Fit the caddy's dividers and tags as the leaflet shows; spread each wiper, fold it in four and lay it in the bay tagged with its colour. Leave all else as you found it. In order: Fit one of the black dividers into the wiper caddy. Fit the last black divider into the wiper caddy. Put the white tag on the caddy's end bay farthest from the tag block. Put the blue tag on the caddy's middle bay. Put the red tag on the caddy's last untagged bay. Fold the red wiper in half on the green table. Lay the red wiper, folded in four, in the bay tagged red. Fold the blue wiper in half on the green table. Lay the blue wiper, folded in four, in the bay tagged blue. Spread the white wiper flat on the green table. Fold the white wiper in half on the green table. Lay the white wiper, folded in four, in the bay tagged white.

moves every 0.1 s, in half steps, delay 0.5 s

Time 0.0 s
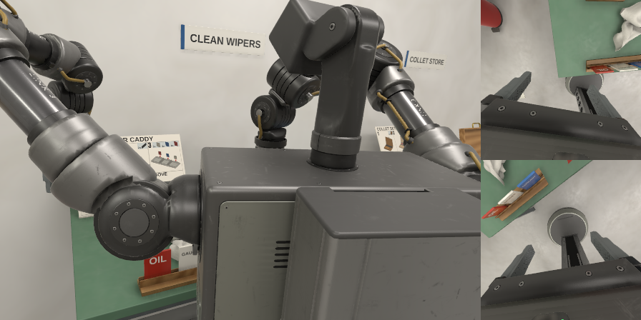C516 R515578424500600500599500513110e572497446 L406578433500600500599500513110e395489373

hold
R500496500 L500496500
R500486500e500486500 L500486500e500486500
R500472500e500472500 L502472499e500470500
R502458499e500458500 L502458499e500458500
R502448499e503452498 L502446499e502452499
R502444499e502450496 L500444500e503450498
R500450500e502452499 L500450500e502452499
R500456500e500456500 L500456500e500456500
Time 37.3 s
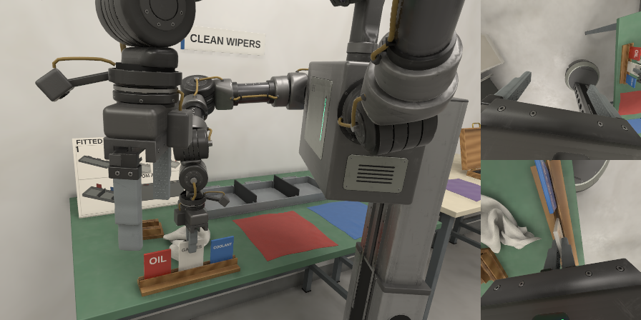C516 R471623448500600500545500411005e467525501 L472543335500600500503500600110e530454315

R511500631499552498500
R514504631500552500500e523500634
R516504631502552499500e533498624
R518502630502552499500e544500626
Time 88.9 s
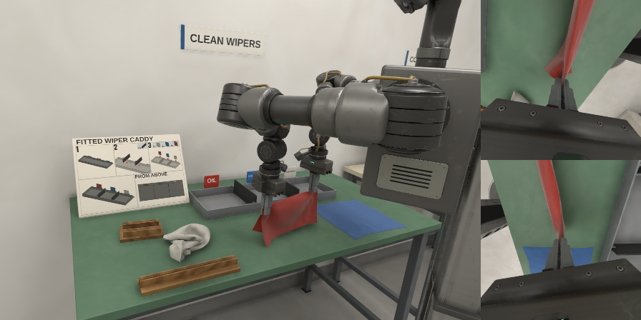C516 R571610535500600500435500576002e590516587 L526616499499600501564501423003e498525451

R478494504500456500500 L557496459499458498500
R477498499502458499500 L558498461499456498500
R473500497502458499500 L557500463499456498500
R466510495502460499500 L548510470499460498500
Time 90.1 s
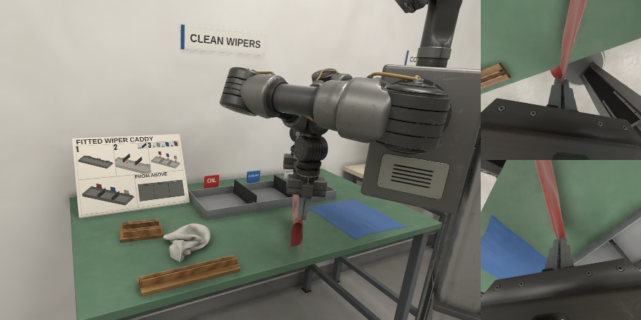C516 R555611537502600499400502509002e583514584 L550610476501600500599499490003e499516453

R427556508501500487500 L425558502498500487500
R431560508501500487500 L431562500498500487500
R436560507501502487500 L437560501499500486500
R443560507503502488500 L441558501499500486500
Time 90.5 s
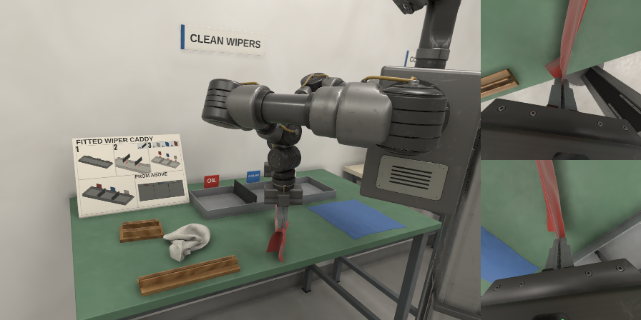C516 R539619538508600499401508508002e573519577 L534619477508600499599492492003e490523442

R452556505503500488500 L447556499499500488500
R464544504501500492500 L459546498499500491500
R474532504501500494520 L472534498498500494519
R486518505 L486518498
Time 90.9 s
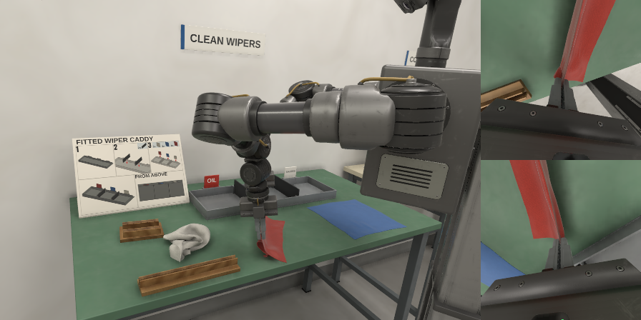C516 R525631539518598497402518507002e560527564 L520630479517599499598483492003e485530433

hold
hold
R499498498 L498500501
R490482497 L494490502
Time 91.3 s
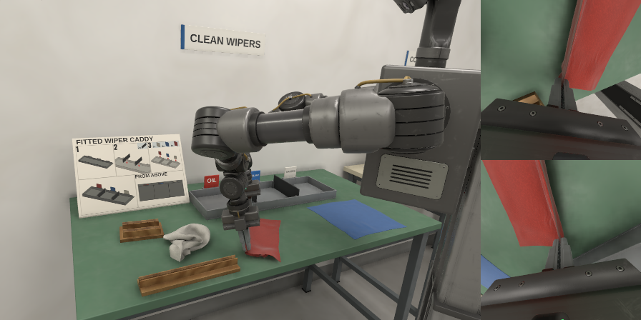C516 R515640540525597497404525508002e549537547 L511640479525597498597475492003e485538430

R484462495501504502522 L488480501
R486446478504512505500 L482466499503504500500
R497442458505522511500 L476458495504508502522
R515452435505534516500 L469454488506518505500
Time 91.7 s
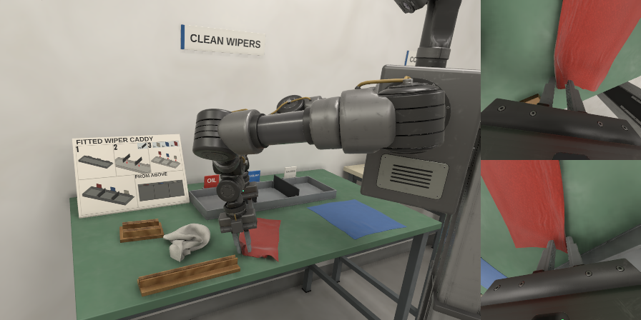C516 R514642540526597497404526508022e547539542 L510641479525597498596474492022e486539430

R528462420505542521500e538478566 L465454479508528511500
R538470413504546522500e529484550 L459460471513542515500
R537474409501548522500e521492532 L460466465515552517500
R535478405499550518500 L460472465513560518500
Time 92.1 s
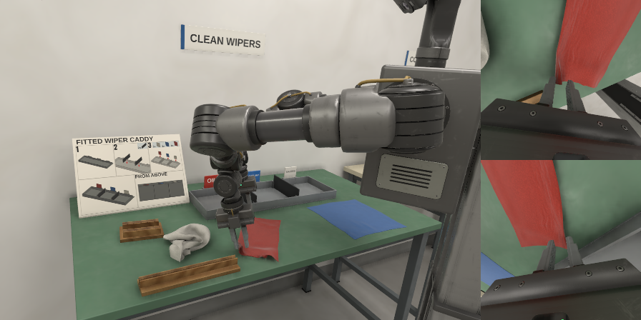C516 R512634537523597498404524513029e547535544 L507637479525597498596475490022e485536429

R531482403497552517510 L466478470512564516510
R523488402497556512500 L473484480508566514500e494462492
R516494399497560510500e468510449 L479488488505568511500e501464502
R509500397496564505500e456498428 L485494496503570510500
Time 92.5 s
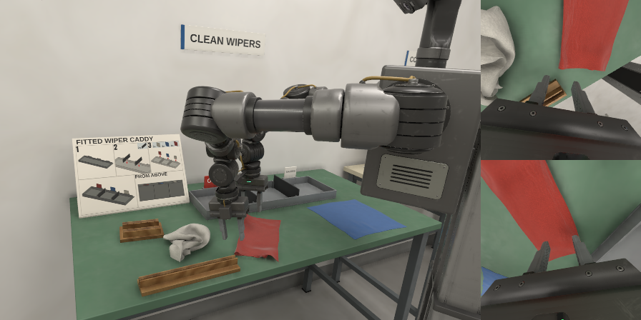C516 R517627521508600497409508542044e553529556 L499628475517599501593484466044e480527424

R504502400498562504500e455502417 L489498498500568507500
R501502410497556502500e460498421 L494500502501556504500e502496513
R502504427497548502500e470496431 L497500502500542503500e503506500
R499502458498528501500 L500500503498524501500
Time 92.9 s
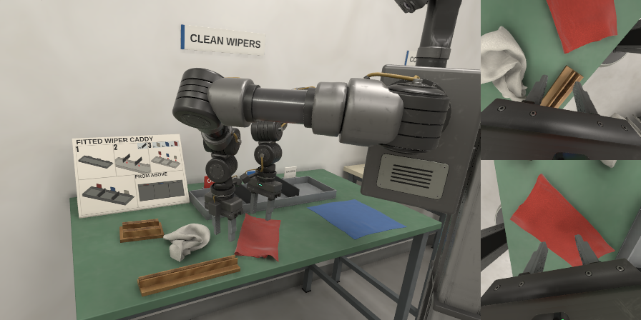C516 R522623502495600495431500572054e554532556 L492624470507600503570497428054e478519419

hold
R502500499500502500500
hold
hold
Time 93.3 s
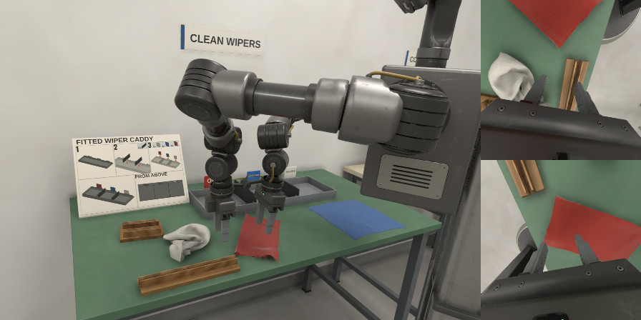C516 R523624482490599497465500594054e545532540 L490623469504600502533500406054e479514421

hold
hold
B500500499
B500500491
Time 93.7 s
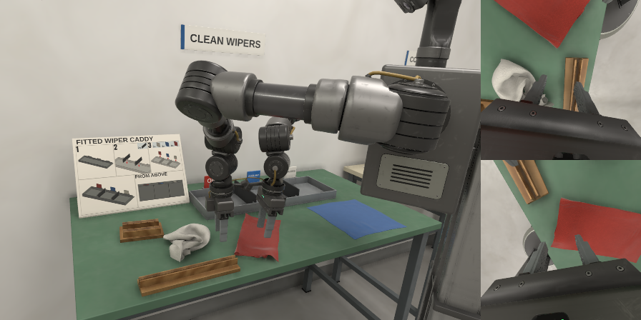C516 R523624479490599498474500597054e542532535 L490623470504600501526500403054e479515422

B500500475
B500500458
R502500506 L504500505 B500500445
B500500438
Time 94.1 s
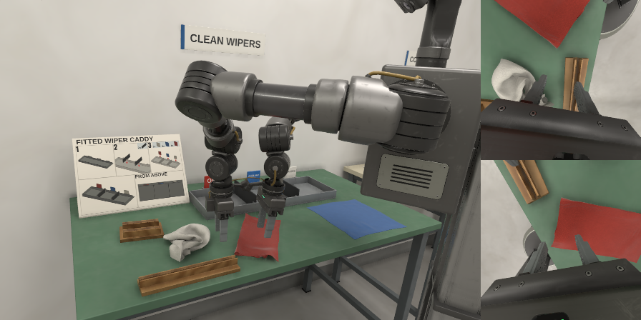C516 R523624479490599498474500597054e542532535 L490623470504600501526500403054e479515422

L502500503 B500500435
B500500438
B500500447
B500500459
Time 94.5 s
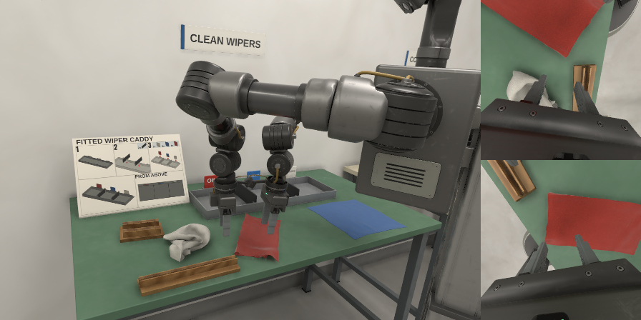C516 R527624486490599499483499598054e549532539 L494623480504600501517500401054e478515431

B500500475
hold
R498500497 L496500495
hold
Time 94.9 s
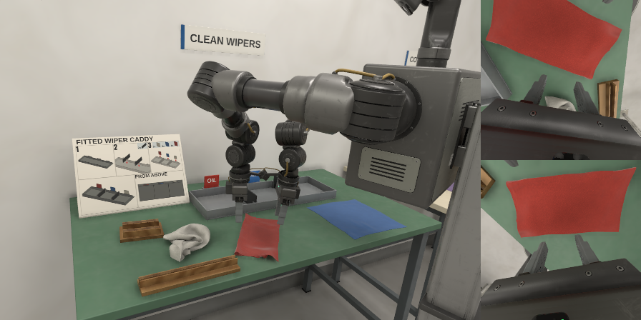C516 R539624503489599500502500600054e571532550 L505623503504600500498500400054e480515457

hold
hold
hold
R488520501500506503520 L497522507501506502504
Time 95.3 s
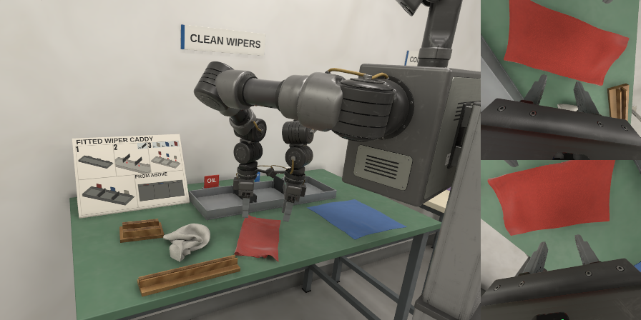C516 R543624508489599501508500600054e581532553 L510623510503600499492500400054e483515469

R476544500502512506500 L495544514501512504500
R467562502501516509500 L493564517501516504500e517558517
R465568503501516509500 L492570520501518504500e515578511
R475568503500514507500 L496570515501514504500e512578499
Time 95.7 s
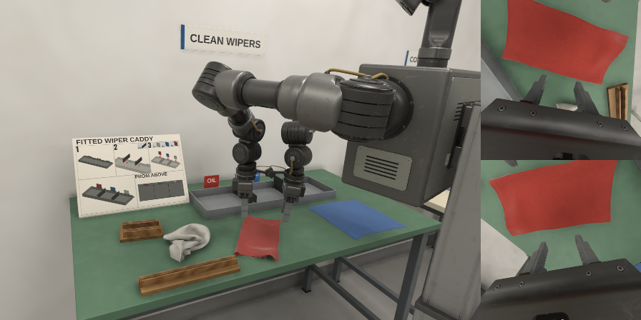C516 R543624507490599501508500600054e580532553 L509623509504600500492500400054e482515468

R486560501 L497558507
R494542499 L498542501501502502500
R499528498 L502528499
R500514500 L501512502
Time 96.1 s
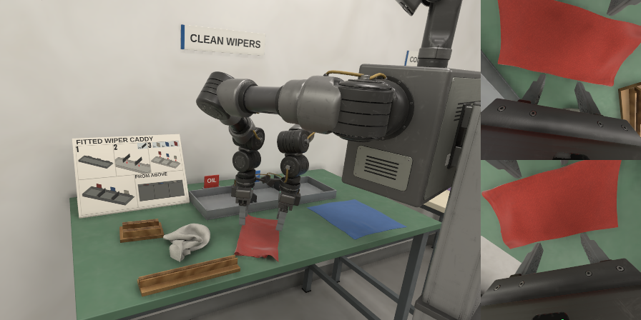C516 R538633507486599503516500599074e580538551 L508633512501600500483500401058e485521471

hold
R500510500500502500490 L500504500499500498490
R500510500500502500490 L500504500499500498490
R502510499500500500490 L500504500500500500490
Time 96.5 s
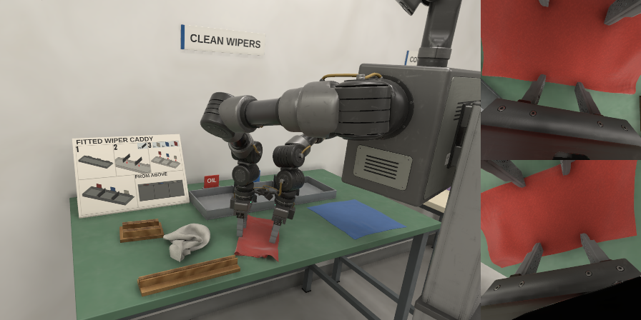C516 R535644508484599504521500598074e580547548 L508644514500600500479500402058e487534471

R503510500500500500490 L500504500500500500490
R501510502500500500490 L500504500500500500490
R501510502499500498490 L500504500500500500490
R501510502499500498490 L499504498500500500490
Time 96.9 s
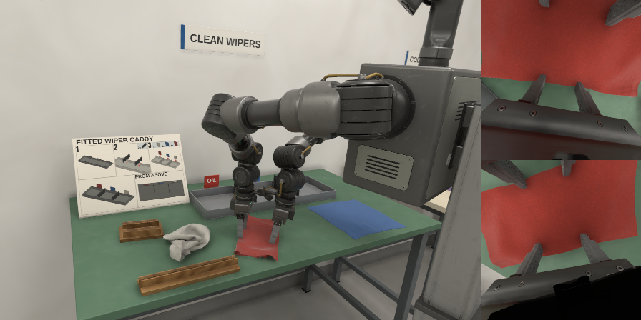C516 R535644508483598504522500598073e581547548 L508644514500600500479500402051e488535471

R501510502500500500490 L499504498500500500490
R501510502500500500490 L498504501500500500490
R501510502500500500490 L498504501500500500490
R501510502500500500490 L500504500499500498490
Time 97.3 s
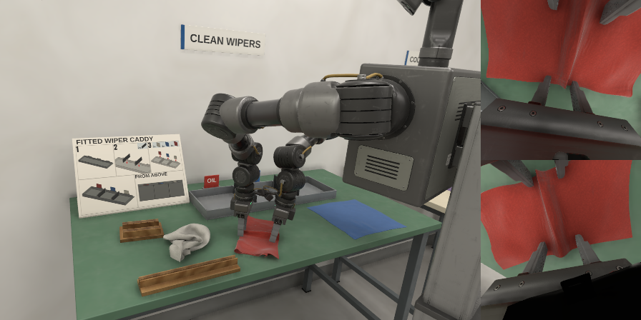C516 R535644507482598504522500598055e581547548 L508644514500600501478500402032e488535471

R501510502499500498490 L500504500497500500494
R501510502499500498490 L500504500498500501494
R501510502502500499490
R501510502500500500490
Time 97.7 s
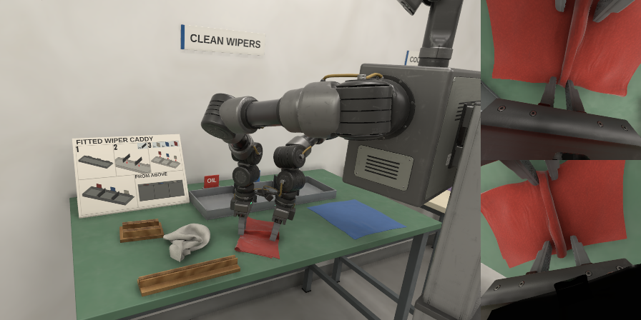C516 R535644507483598504522500598037e581547548 L508644514500600501478501402013e487535471

R501510502500500500490
R501510502499500498493 L498504501500500500490
R501510502499500498493
R501510502500500500494
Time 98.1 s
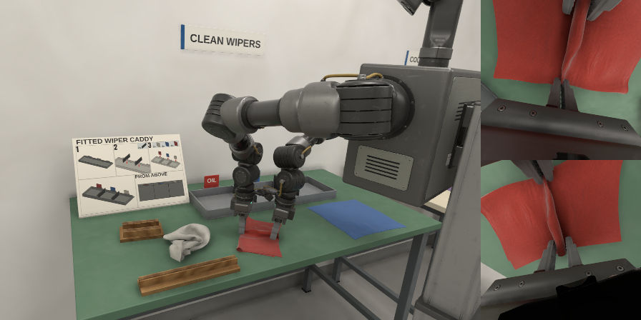C516 R535644507483598504522500598020e581547548 L508644514499600500478500402004e488535471

R501510502500500500494
R501498502500500500494 L497494500
R501478502 L497472500
R501458502500500500494e493468507 L498452501
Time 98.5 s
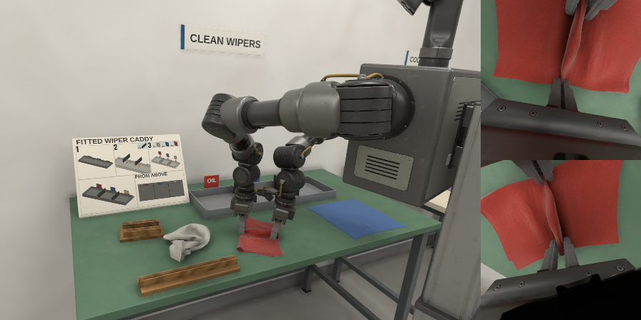C516 R535644507483598504521500598013e581547548 L508644514499600500478500402003e488535471

R500444500e491458509 L500442500
R502454499e492464506 L503456498
R502476499e497484502 L502476499
R501494502500500500490
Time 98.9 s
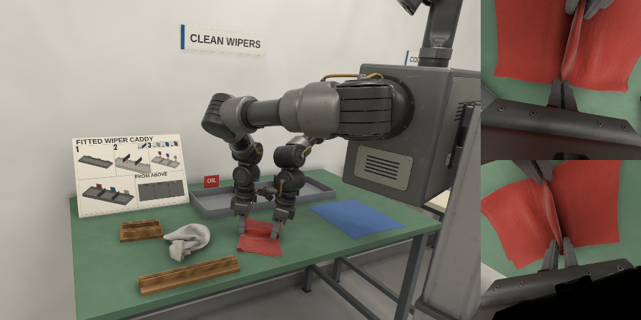C516 R535643508483598504521500598005e581547548 L508643514499600500478500402003e488535471

hold
hold
hold
R500484500500498497500 L500484500500498497500
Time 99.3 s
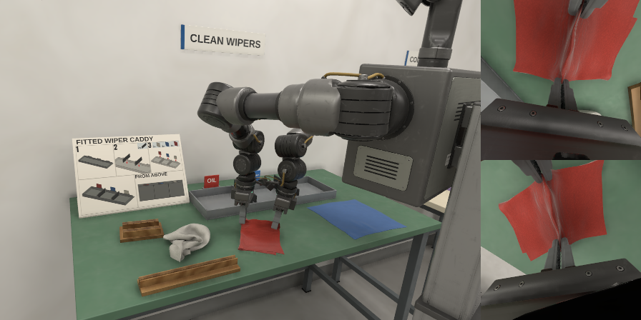C516 R535634508483598504521500598004e580540550 L508634514499600500478500402003e485528470

R498464504501496494500 L497464502501494494500
R494436512500494493500 L490436507500492493500
R488416521500490490500 L485416511501488492500
R480404537505482489500e489412505 L477402519506482491500e476436473
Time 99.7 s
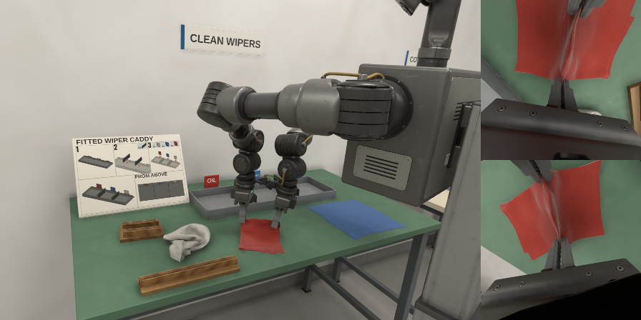C516 R535634508483598504521500598004e580540550 L508634514499600500478500402003e485527470

R472406553510472490500e483394497 L470406527511474492500e473438466
R460420574520464493500e485394486 L459420539518464494500
R447436590525458497500e491414484 L449438549522456496500
R439456603528454502500e492444486 L442456559527454500500
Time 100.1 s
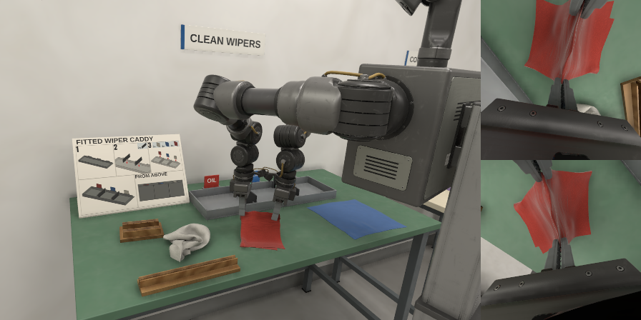C516 R534625509486599503518499598004e579535551 L507624515503600500482501402003e483523468

R433470613531454505500e499472496 L442472567531456505500
R431482619531458509500 L440482578531460509500
R433496615530466510500 L442496584530466510500
R435500614528476512500 L443500591529474513500
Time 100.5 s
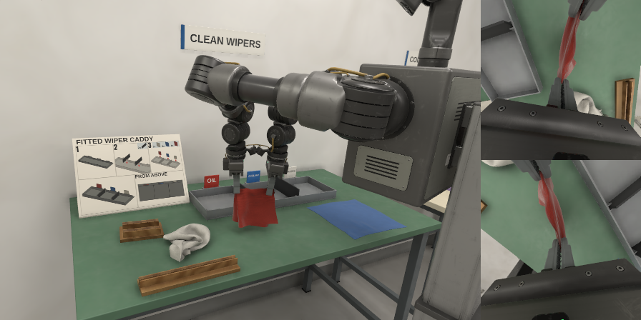C516 R528607522491599510497489599004e577515551 L500606521507599511504511401003e478511462

R437508610528484512500 L443508596529484513500
R440514608528490514500 L444512597527490513500
R439516603528492514500 L443514598525492514500
R444520600525494514500e494562492 L446518596525494514500e538540546
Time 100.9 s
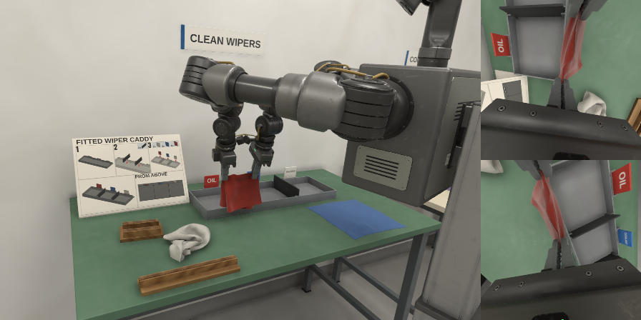C516 R514601545482595526468469590004e576508549 L488601536498595532532531410003e475512458

R451526592524496512500e497576492 L453526588524496512500
R463538571518498511500e496580488 L463534569521498512500
R474548549517500510500e500574483 L475544548515500511500
R492554513 L492552513
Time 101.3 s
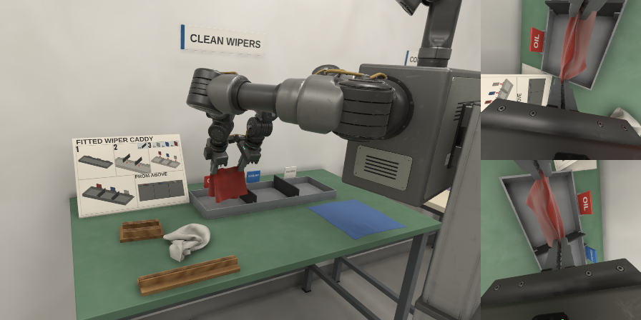C516 R502602567471587541462451578004e575512548 L477602555487587548538549422003e478518463

R511558485 L508558484501500502500
R521558465496500498500 L520558463496500498500
R528560453492500496500 L526556454492500496500
R528558450488502494500 L528556450491500494500
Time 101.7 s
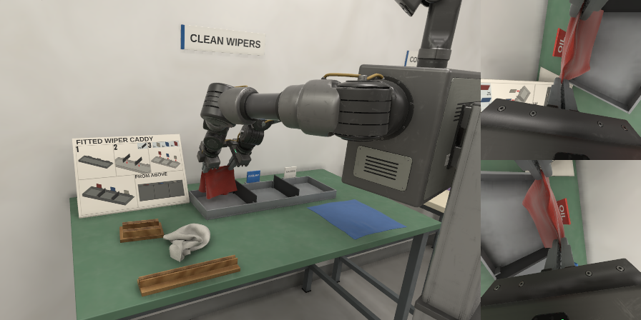C516 R493608584464578552464437569004e573525546 L468608571479577560536563431003e487528472

R528558450487500492500 L528556450488500494500
R526554451485500493500 L526556451485500493500
R526554454484500492500 L524552455484500492500
R525548460484500492500 L524550458483500490500
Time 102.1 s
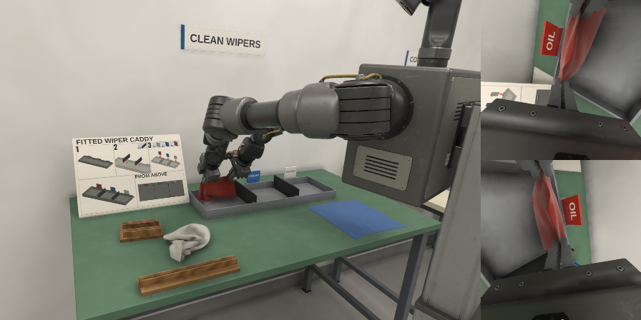C516 R494619581463577553464436568004e574535544 L470619568479577560536563432003e488536471

R520544463484500492500 L520542463483500490500
R514532472487500492500 L514532472487500492500
R510522480491500494512 L509522481492500496513
R506510491495500496500 L506510491496500498500
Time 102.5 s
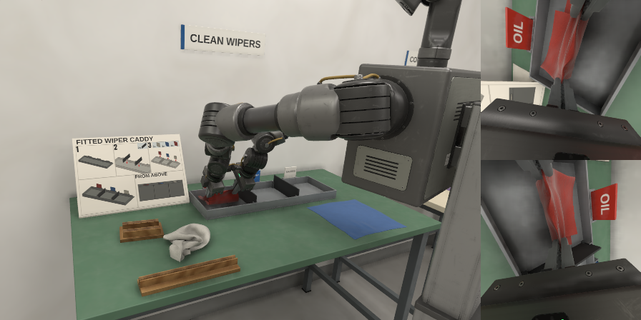C516 R500631571467583545462445574004e575540544 L475631558482583553539556426003e486540468

L502502496497500500500
hold
hold
L501500502
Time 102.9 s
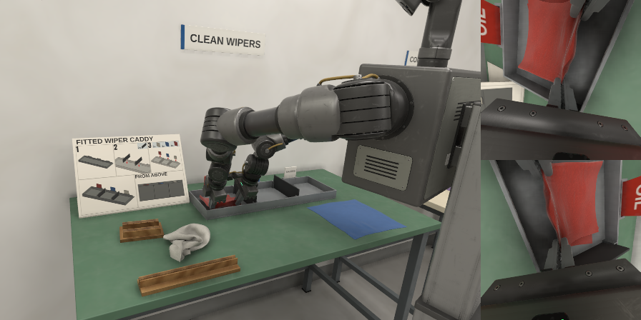C516 R503639564472589537459454579004e576545542 L478639551487589545541546421003e487543467

hold
hold
hold
R505484494 L503486493
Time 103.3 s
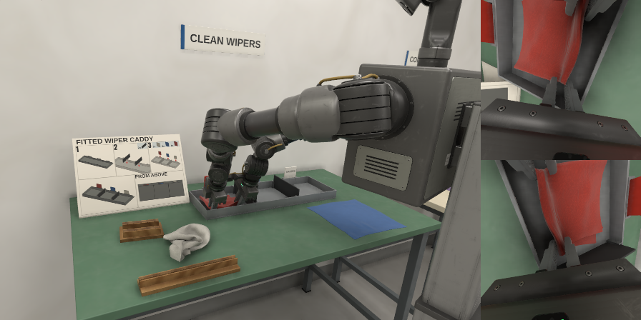C516 R504640563473590535459456580016e575545542 L479639551488589543542544421016e487544468

R511466487e507466527 L504470485
R518440480e511446539 L507446475e462452475
R526424471e515438544 L511430465
R539416469498492494500e520434548 L517420455499498498500
R553424471495482486528e524434547 L525422450496494495528
R574450486490460473500 L541438438492484489500
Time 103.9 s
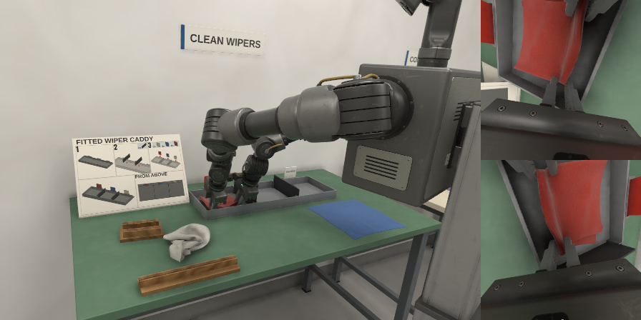C516 R504639563473590535458456580016e576545542 L479639550488589543542544420016e487543467

R597482501483440460500 L556458424485474483500
R609510515477426455500 L577486412480462480500
R608526520471422457500 L589506408478452476500e502500503
R587526518474434467500 L597520405474448474500e511510515
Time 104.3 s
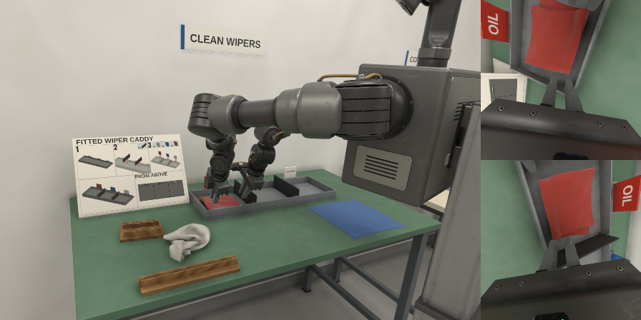C516 R509625558473590534457457579016e579533551 L481626544487589543542544421016e478532461

R561518513479454478500 L596524404471446477500
R531510505489476488500 L594526402470444480500
L592524406471446484500e525510534
R502500499 L575518423477456489500e521494532
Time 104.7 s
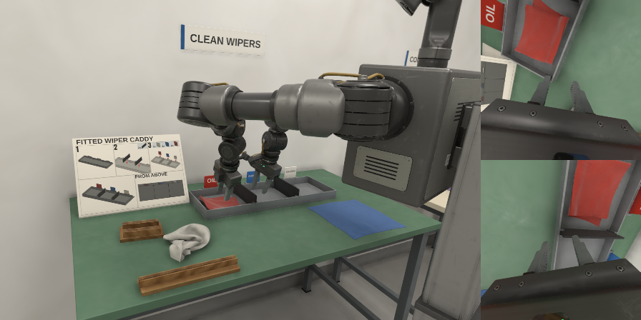C516 R527620557485597517423478559044e588524562 L492616529490594534559533426044e473526455

R502500499500500500500 L553512447483470493500e517488527
R503500500 L530506473489484495500
hold
hold
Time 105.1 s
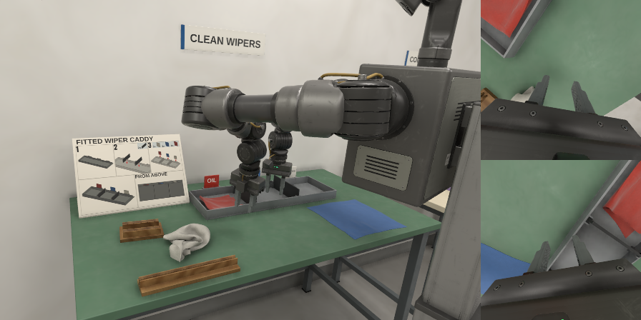C516 R540624559499600500405499530044e593523566 L510621509496599514586510450044e476529458

hold
hold
B500500497
B500500490
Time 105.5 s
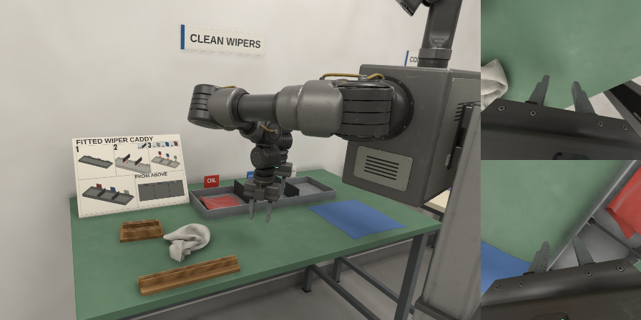C516 R541624559500600500404500530044e593523566 L521623498499600501595501470044e479528463

B500500479
B500500468
R502500503 B500500457
R504500502 L504500502 B500500448
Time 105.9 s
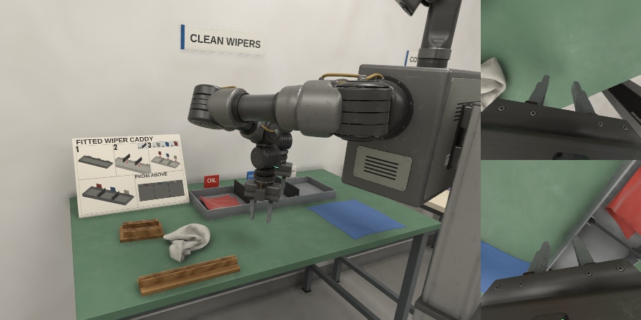C516 R540624559500600500404500530044e593523566 L522623498500600500596500471044e479528463

B500500441
R503500500 B500500435
B500500428
B500500425
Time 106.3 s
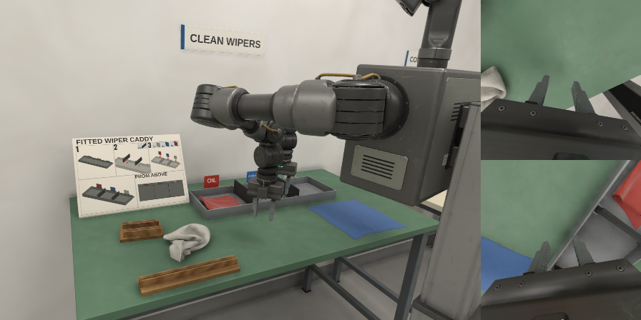C516 R547624563500600500406500535044e601523567 L525623503500600500594500465044e481528471

B500500422
R502498499 B500500422
R502498499 B500500424
B500500427
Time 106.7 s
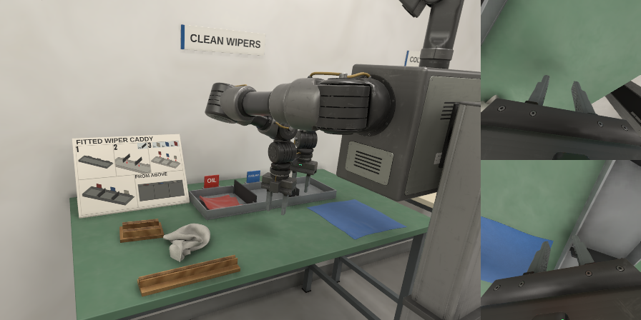C516 R572624573500600500414500551044e625523568 L539623518500600500586500449044e490528494

B500500430
B500500437
B500500444
B500500451
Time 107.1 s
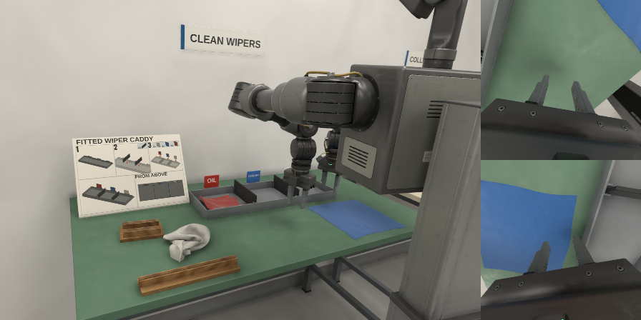C516 R605624579500600500429500570044e656523561 L561623533500600500572500430044e507528522

R497500500 B500500461
B500500472
L497500500 B500500483
R496498501 L494500499 B500500493
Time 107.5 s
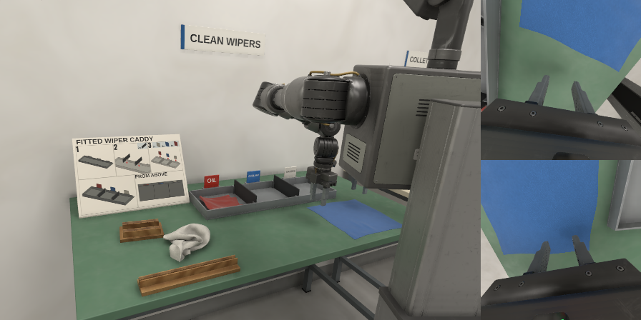C516 R636624578499600500445500583044e682523550 L583623542500600500555500417044e528528542

hold
hold
L500500500
hold
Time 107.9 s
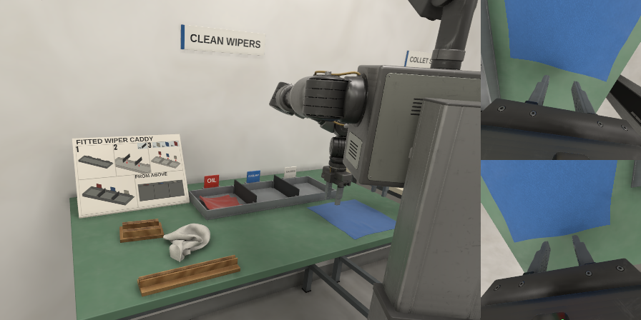C516 R654624574499600500456500590044e695523540 L596623545500600500544500410044e542528552

hold
R498520497 L503520500
R493542493 L504542499
R490562490500498500500 L509560499
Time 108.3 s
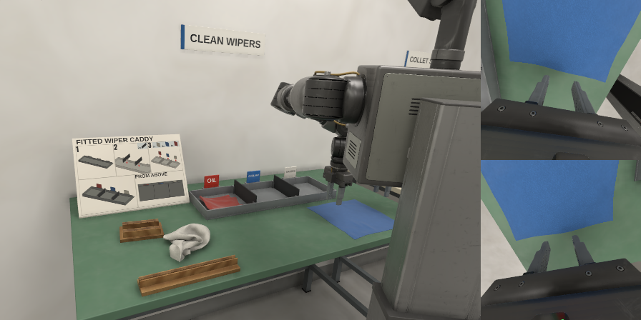C516 R655624573500600500457500590044e696523539 L597623545500600500543500410044e543528553

R490566493 L510566500500498500500
R493566493 L509566499
R496558495 L504558499
R498546497 L502546499
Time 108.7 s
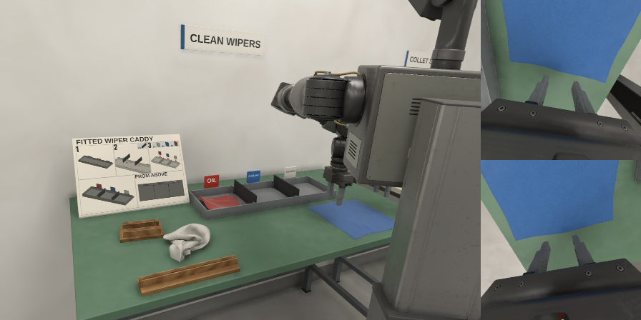C516 R655625573500600500457500590044e696524539 L597624545500600500543500410044e543529553

R499534498 L502534499
R500518500 L502518499
hold
hold
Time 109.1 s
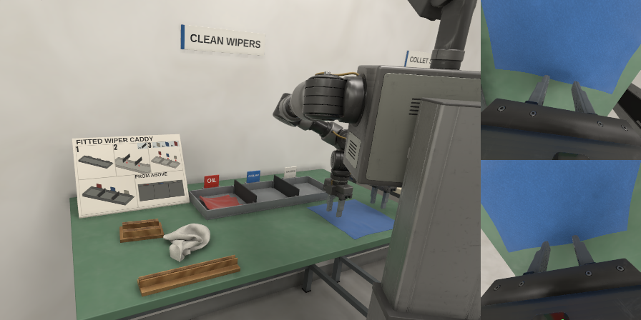C516 R653638572500600500456500590044e692533539 L599637545500600500544500410044e546539551

R502506499500500500490 L498504501500500500490
R502506499500500500490 L498504501500500500490
R502506499500500500490 L498504501500500500490
R500506500500500500490 L498504501500500500490
